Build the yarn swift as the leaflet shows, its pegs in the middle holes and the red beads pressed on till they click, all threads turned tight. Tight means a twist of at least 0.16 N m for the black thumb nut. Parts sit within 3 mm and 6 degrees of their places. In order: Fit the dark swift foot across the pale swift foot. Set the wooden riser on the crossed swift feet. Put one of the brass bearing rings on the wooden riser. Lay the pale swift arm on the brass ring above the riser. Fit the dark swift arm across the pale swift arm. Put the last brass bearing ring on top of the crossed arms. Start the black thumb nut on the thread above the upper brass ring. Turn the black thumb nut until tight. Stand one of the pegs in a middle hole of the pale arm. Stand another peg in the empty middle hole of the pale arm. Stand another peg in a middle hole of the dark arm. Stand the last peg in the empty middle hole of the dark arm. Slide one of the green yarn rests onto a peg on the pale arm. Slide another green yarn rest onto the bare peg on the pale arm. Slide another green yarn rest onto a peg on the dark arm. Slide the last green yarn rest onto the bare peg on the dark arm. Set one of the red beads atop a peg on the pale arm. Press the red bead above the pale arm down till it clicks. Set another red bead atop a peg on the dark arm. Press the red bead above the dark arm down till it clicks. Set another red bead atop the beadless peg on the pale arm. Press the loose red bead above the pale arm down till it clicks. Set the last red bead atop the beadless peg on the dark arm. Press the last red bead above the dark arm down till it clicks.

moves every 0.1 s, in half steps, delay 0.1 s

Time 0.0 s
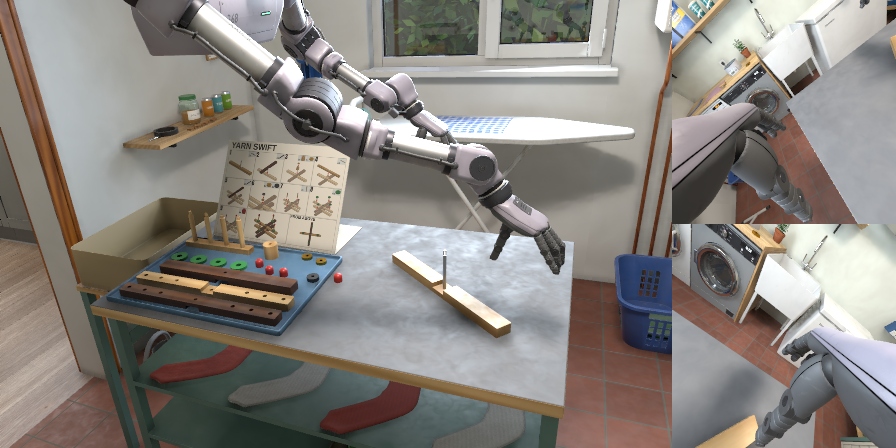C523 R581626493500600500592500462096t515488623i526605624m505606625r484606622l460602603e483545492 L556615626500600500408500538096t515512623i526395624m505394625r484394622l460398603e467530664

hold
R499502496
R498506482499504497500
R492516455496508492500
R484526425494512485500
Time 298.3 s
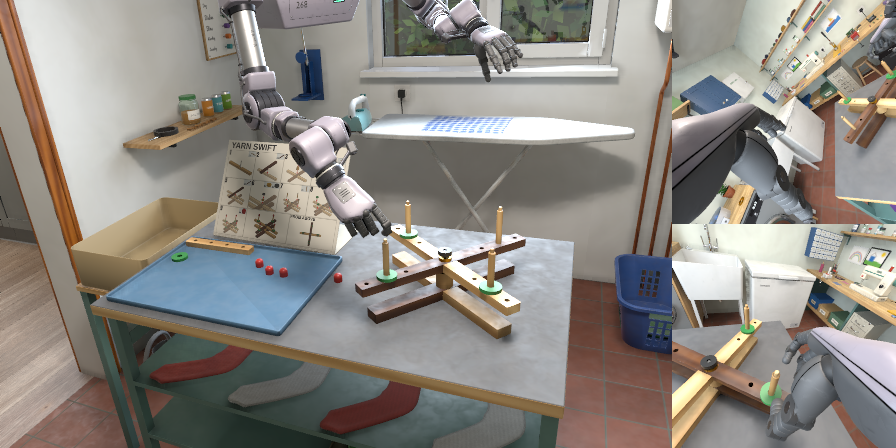C523 R506617517532592523549505413032t515514610i524579611m505543574r489540566l473538559e444566599 L598558629527591467490536593096t515512623i526395624m505394625r484394622l460398603e574523748

R416500547500460500500
R417500545500460500500
R414502547500460500500
R414502547500460500500
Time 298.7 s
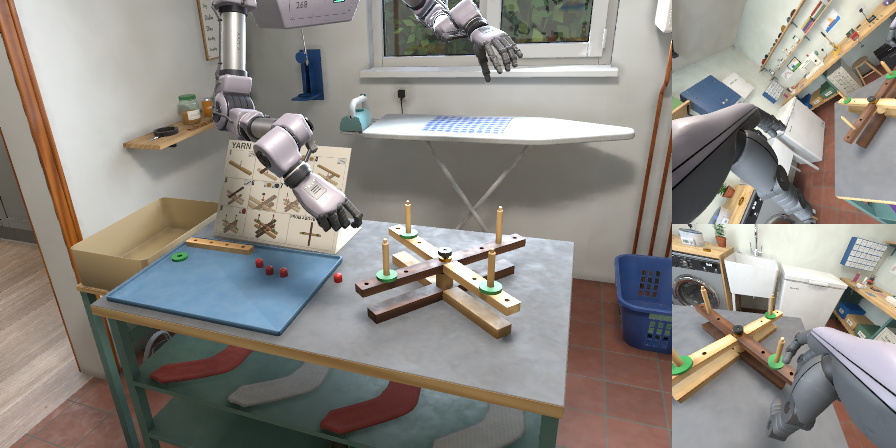C523 R489617527523592530572505430032t515514610i524579611m505543574r489540566l473538559e424566600 L598558629527591467490536593096t515512623i526395624m505394625r484394622l460398603e574523748

R416500547502460501500
R419500546502462501500
R417502545500462500500
R416508547500460500500
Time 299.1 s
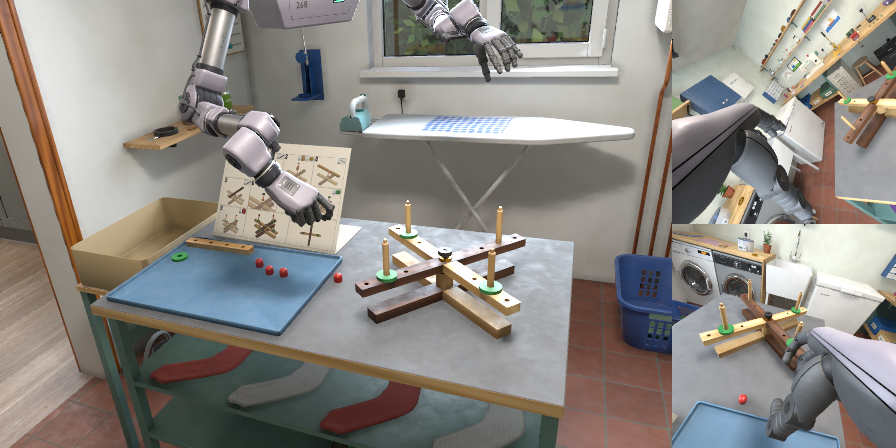C523 R471617537514593535588505453032t515514610i524579611m505543574r489540566l473538559e404561599 L598558629527591467490536593096t515512623i526395624m505394625r484394622l460398603e574523748

R417512545502460501500
R419516546502462501500
R420520547500462500500
R420526547501460498500
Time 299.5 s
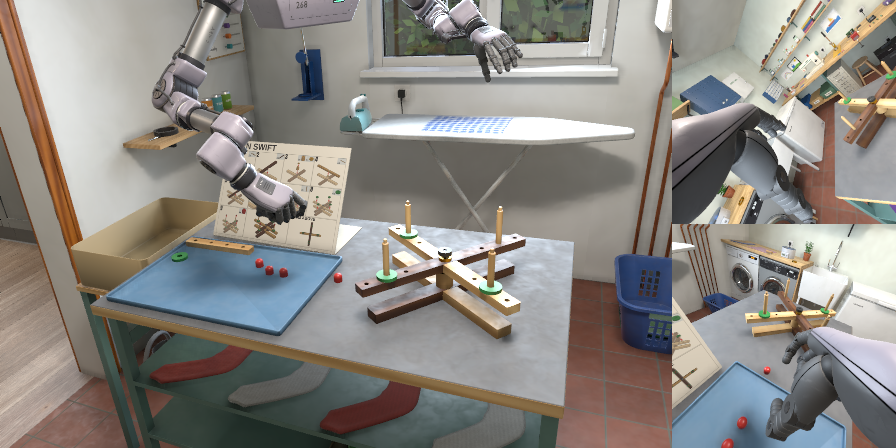C523 R454619547503593537598505479032t515514610i524579611m505543574r489540566l473538559e389553598 L598558629527591467490536593096t515512623i526395624m505394625r484394622l460398603e574523748

R421532545501460498500
R424534543500462500500
R423536545500462500500
R423536545500460500500
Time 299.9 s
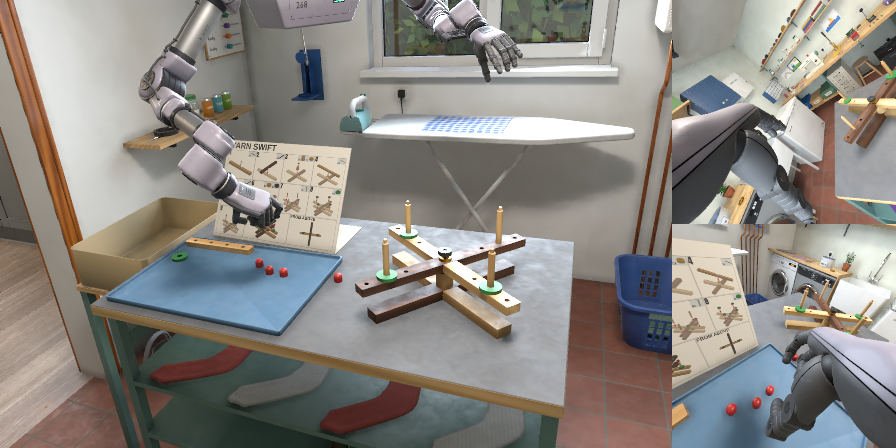C523 R437626556493593536600504507032t515514610i524579611m505543574r489540566l473538559e382548599 L598558629527591467490536593096t515512623i526395624m505394625r484394622l460398603e574523748

R423534545500460500500
R423534545500462500500
R422536547499462502500
R423536545499460502500
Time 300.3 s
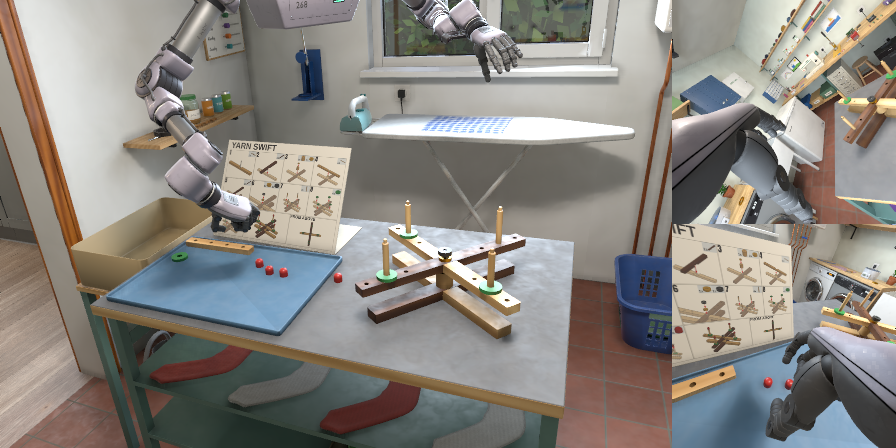C523 R423632565485593533595504531032t515514610i524579611m505543574r489540566l473538559e379547601 L598558629527591467490536593096t515512623i526395624m505394625r484394622l460398603e574523748

R425536546500460500500
R425534546498462499500
R422536547498460499500
R423534545500462500500
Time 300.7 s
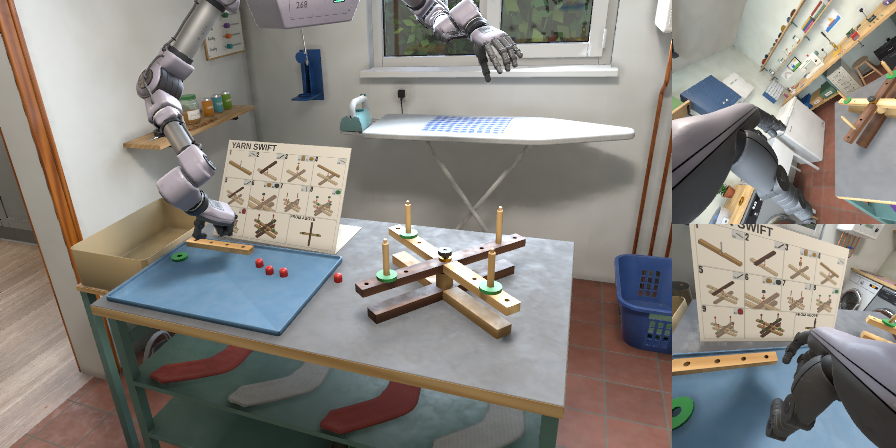C523 R404641575476594526581504559032t515514610i524579611m505543574r489540566l473538559e378547606 L598558629527591467490536593096t515512623i526395624m505394625r484394622l460398603e574523748

R425534546500462500500
R422534547497460501500
R422536547497460501500
R425536546500462500500
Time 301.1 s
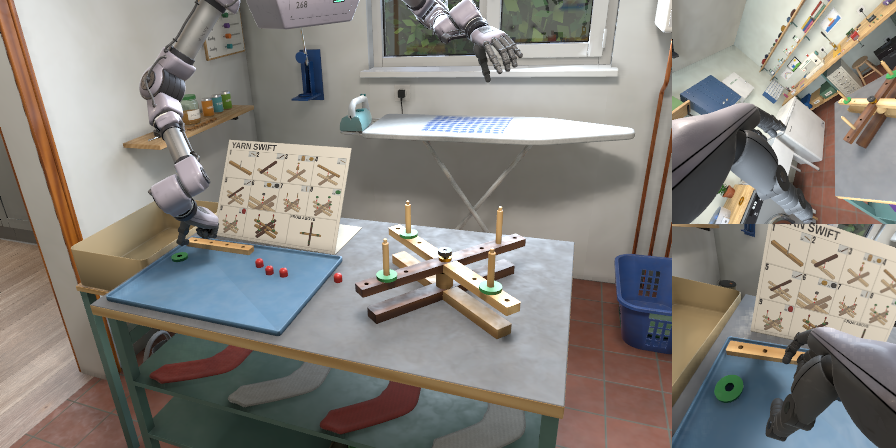C523 R388648585470594518561504579032t515514610i524579611m505543574r489540566l473538559e378549611 L598558629527591467490536593096t515512623i526395624m505394625r484394622l460398603e574523748

R429532541500464500500
R441526535500470500500
R457518525497478501500
R479510512
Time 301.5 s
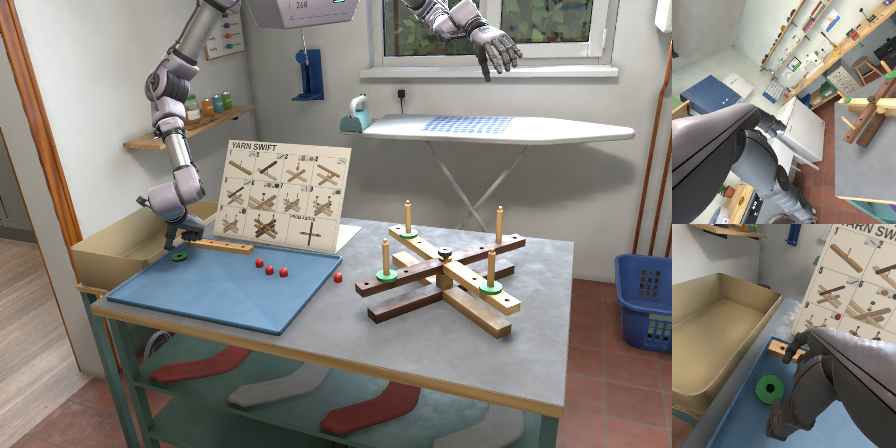C523 R374654593467594511541504591032t515514610i524579611m505543574r489540566l473538559e379550617 L598558629527591467490536593096t515512623i526395624m505394625r484394622l460398603e574523748

R492502506499496502500
R500500500
R500500500500500500500
hold
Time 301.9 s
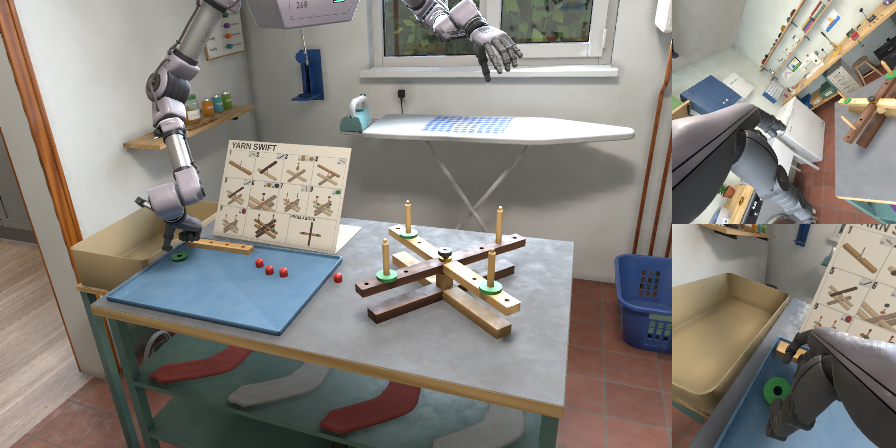C523 R372655594466594509538505593032t515514610i524579611m505543574r489540566l473538559e379550619 L598558629527591467490536593096t515512623i526395624m505394625r484394622l460398603e574523748

hold
hold
R501514498
R501530498
R503540499
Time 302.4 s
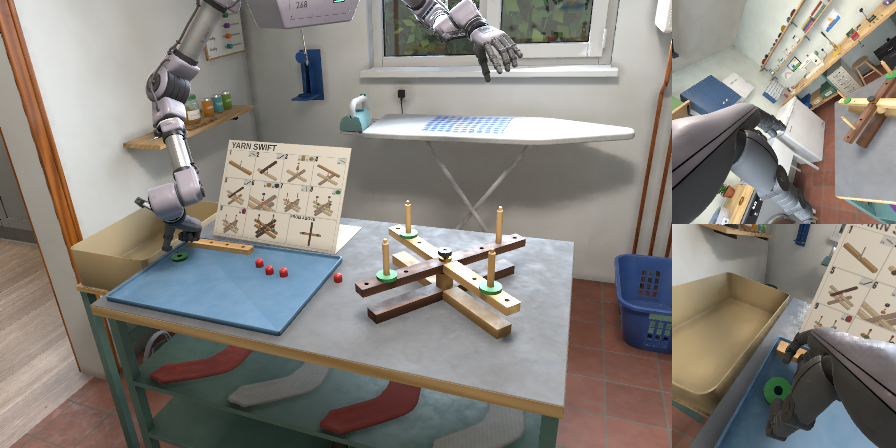C523 R372655594467594509538505592032t515514610i524579611m505543574r489540566l473538559e380551618 L598558629527591467490536593096t515512623i526395624m505394625r484394622l460398603e574523748

R502538501
R500532500
R500524500
R500512500
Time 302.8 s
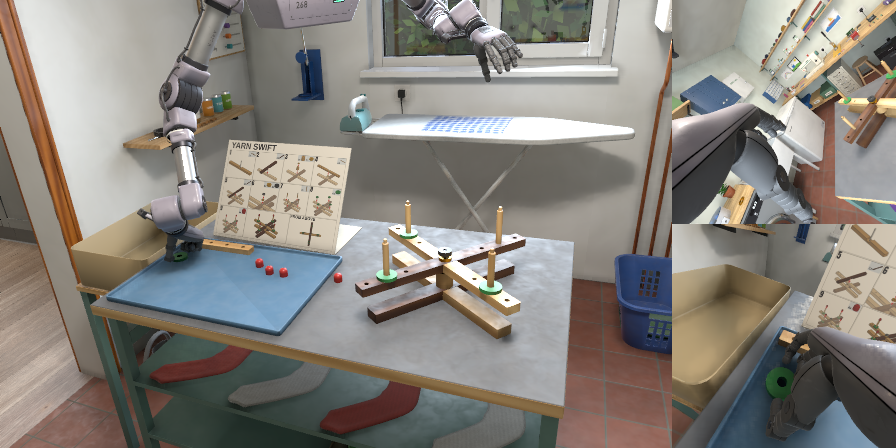C523 R372664593467594509538505592032t515514610i524579611m505543574r489540566l473538559e388557615 L598558629527591467490536593096t515512623i526395624m505394625r484394622l460398603e574523748

hold
hold
Rt500502498i500498498
Rt500505498i499495498
hold
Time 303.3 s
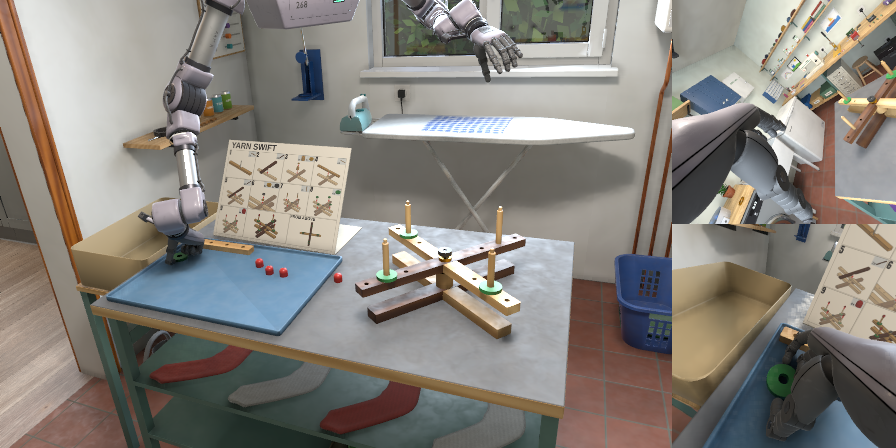C523 R372665593467594509538505592031t515514610i524578611m505543574r489540566l473538559e390558614 L598558629527591467490536593096t515512623i526395624m505394625r484394622l460398603e574523748

Rt500504500i499495500
Rt500505500i499495500
Rt500501500i500499500
Rt501503499i500498499m500500499r500500498l500500499
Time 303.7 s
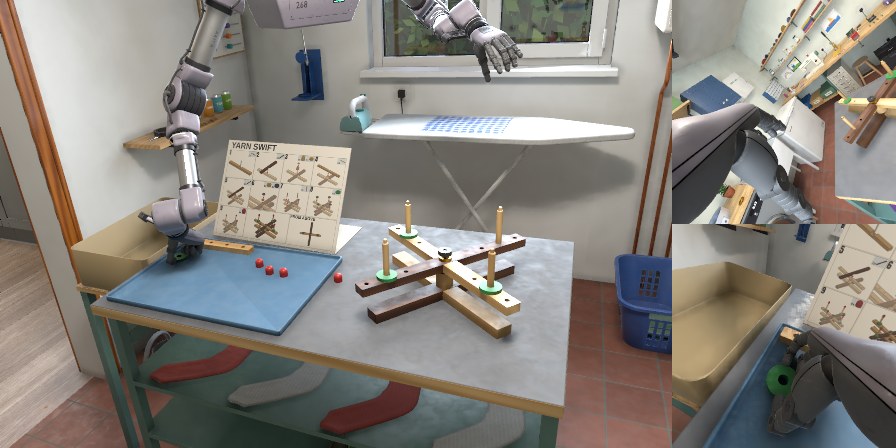C523 R372665593467594509538505592025t515519609i523573610m505543574r489540566l473538559e390558614 L598558629527591467490536593096t515512623i526395624m505394625r484394622l460398603e574523748

Rm500500497r500500497l500500497
R500498500t501504499i500496499r500500497
R500478500t500504499m500500497r500500497l500500498
R503456497500502500500m500500497r500500497l500500498
